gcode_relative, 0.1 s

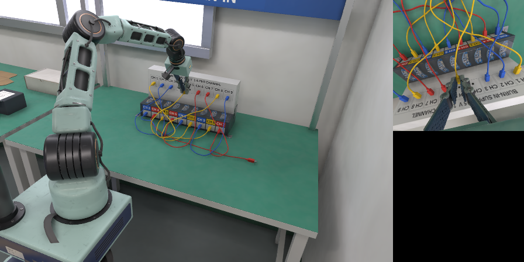R 745 4 171, 50 0 -87, 1 100 0, 11. Base. Camera -407 -434 674, 82 26 -50, 34 -94 6

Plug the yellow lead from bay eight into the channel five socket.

G91 G1 X2.7 Y-1.4 Z0.4 A0.0 B0.0 C0.0 S0.0
